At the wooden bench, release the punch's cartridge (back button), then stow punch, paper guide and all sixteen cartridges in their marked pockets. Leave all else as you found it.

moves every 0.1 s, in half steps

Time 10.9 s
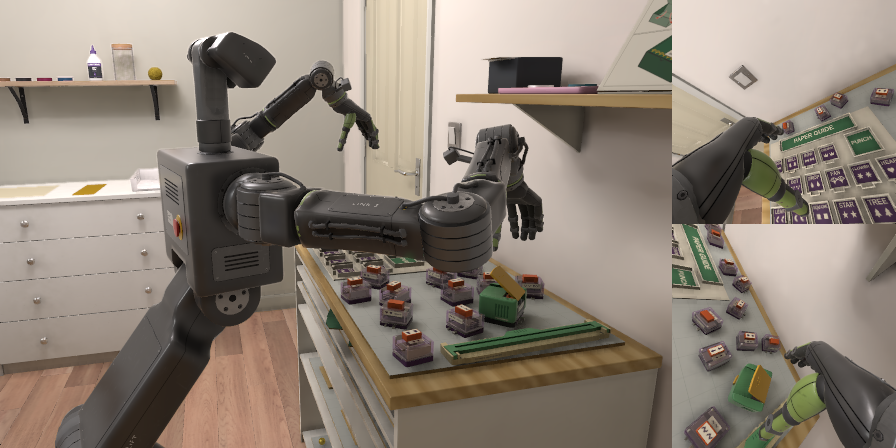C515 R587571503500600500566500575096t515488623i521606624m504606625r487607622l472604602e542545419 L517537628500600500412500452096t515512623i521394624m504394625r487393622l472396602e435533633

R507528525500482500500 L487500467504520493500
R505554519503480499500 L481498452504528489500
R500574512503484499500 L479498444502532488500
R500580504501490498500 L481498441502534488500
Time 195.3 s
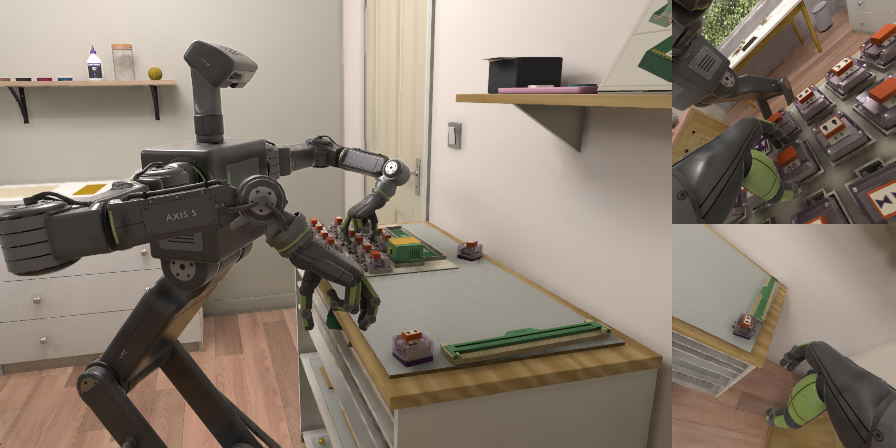C515 R501583435501600500600499506067t514506625i524588626m507588625r490541566l479539559e404545417 L519604624500600500597500524060t515491624i524416626m507415626r490459558l478459552e487547671

L507456428504478500500r500501503l500501503
L511464405506470501500m500501500r500500502l500501505
Re500502500 L511476396505466503500r500500502e555486465
L511488391505464503500t500499500r500500502l501500504e555484460
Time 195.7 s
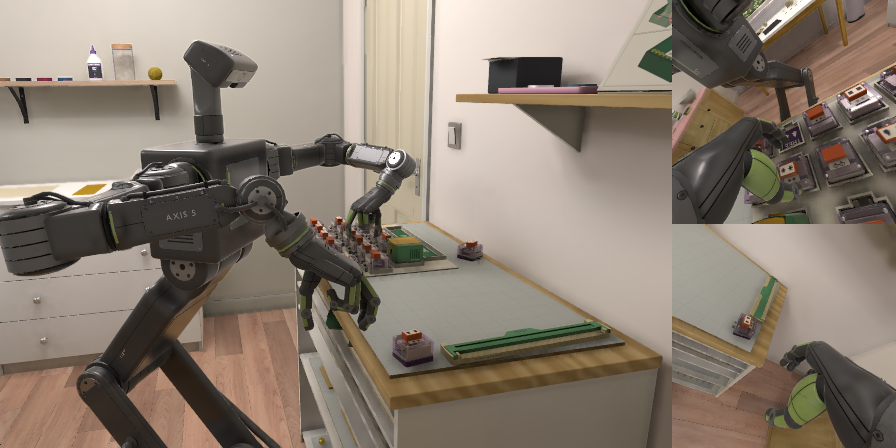C515 R501583435501600500600499506067t514506625i524588626m507588625r490541566l479539559e404545417 L521597609499600504592499540061t515491624i524416626m507415626r490459561l478461557e497545665

L511492391505464503500r500500502
L511496391504466505500r500500502
L511498391504466505500r500500502
L512500390504464505500r500500502
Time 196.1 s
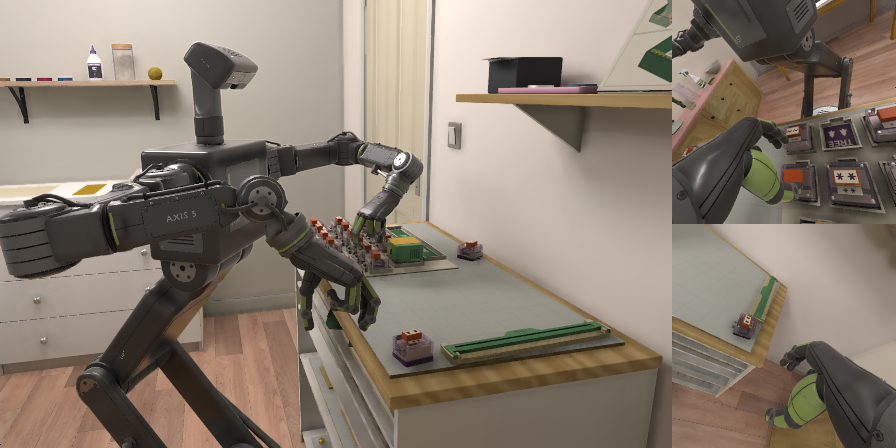C515 R501583435501600500600499506067t514506625i524588626m507588625r490541566l479539559e404546417 L524596582494599508577500564060t515491624i524416626m507416626r490459564l479461560e509543654

L512500390502464504500e548490440
Re500496500 L514500391502464504500
L513500392502464504500
L513500392502464504500
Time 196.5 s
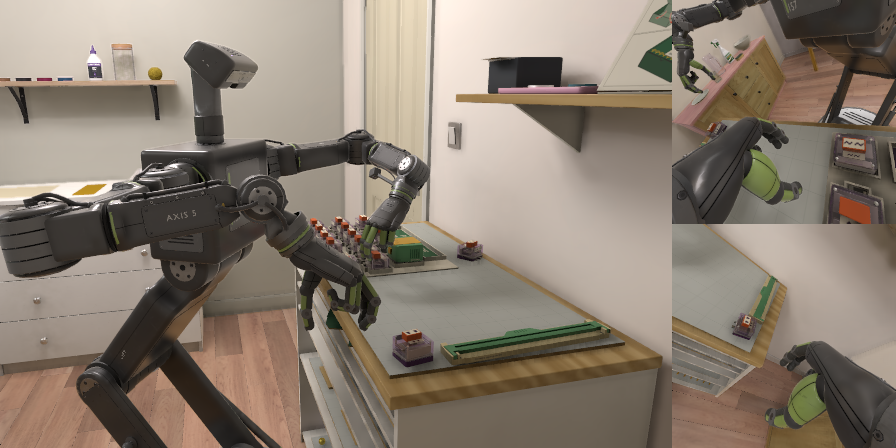C515 R501583435501600500600499506067t514506625i524588626m507588625r490541566l479539559e404545417 L526596561488599509560500580060t515491624i524416626m507416626r490459566l479461560e519540640

L513502392502464504500
L513500392501464505500
L513500392501464505500
L515500393501464505500e523492423
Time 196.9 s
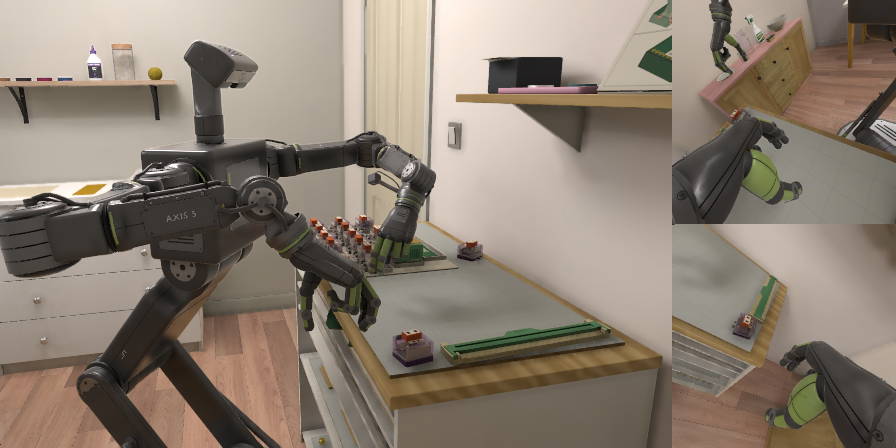C515 R501584435501600500600499506067t514506625i524588626m507588625r490541566l479539559e404546417 L528596538482598507537500593060t515491624i524416626m507416626r490459566l479461560e527540624

L515500393500464504500e519486419
L515500393500464504500
L514500395500464504500
L515500393500464504500
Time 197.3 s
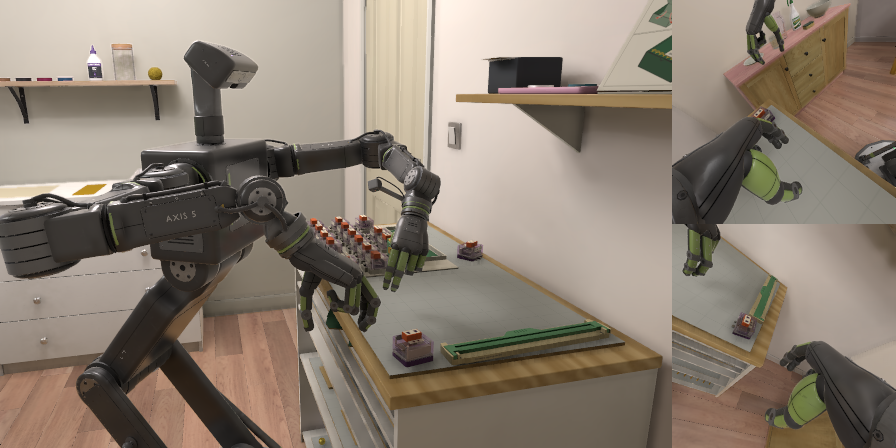C515 R501584435501600500600499506067t514506625i524588626m507588625r490541566l479539559e404546417 L531596511475597502509500600060t515491624i524416626m507416626r490459566l479461560e530538606

L515500393500464504500e499486409
L514502395498464503500e494484406
L514502395498464503500e488494408
L515502398497464505500e484502408
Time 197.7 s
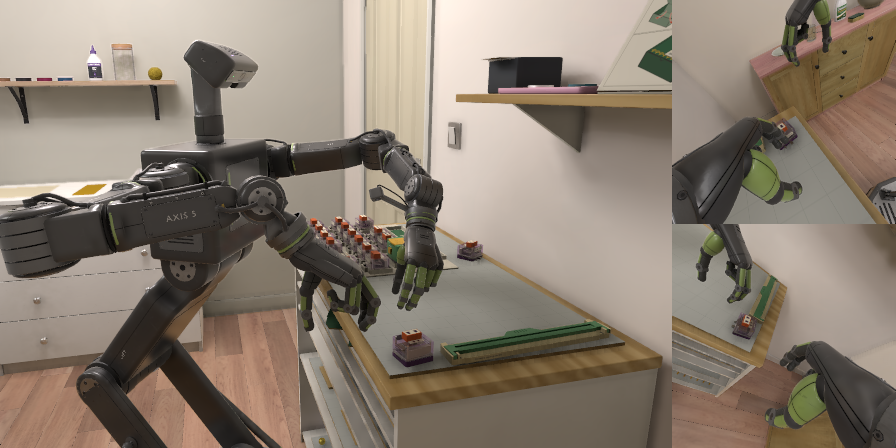C515 R501584435501600500600499506067t514506625i524588626m507588625r490541566l479539559e404546417 L534596488470595495483500598060t515491624i524416626m507416626r490459566l479461560e528536586

L514504407497466505500e479502412
L512506422496472502500e479508424
L510508439497478501500e482520439
L507508460498486499500e487524458
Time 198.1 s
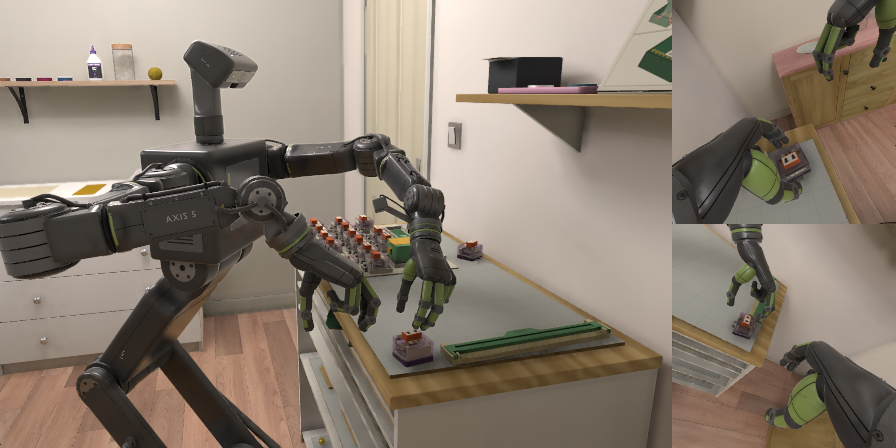C515 R501584434501600500600499506067t514506625i524588626m507588625r490541566l479539559e404546417 L536597471468594488465500593060t515491624i524416626m507416626r490459566l479461560e524538571

L504508477498492499500e492522474
L504504493
L500502500500498500500
hold
